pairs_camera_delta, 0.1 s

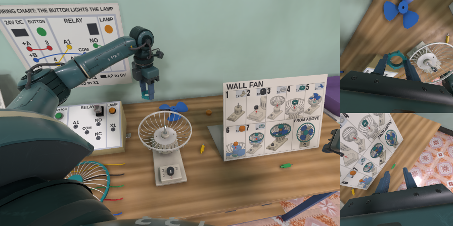R 418 99 384, 36 26 90, 82 38 -44, 36. L -90 -79 630, -1 75 66, 64 51 -58, 45. Base. Head 34 41. Camera 545, 0 -75 -66

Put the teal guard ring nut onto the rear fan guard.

R: position x=+0 y=+0 z=+0 | L: position x=+27 y=+21 z=-48 rotation rx=-0.5 ry=-12.0 rz=-10.6 grip=-10 | base forward=+0 left=+0 turn_left=+0.0
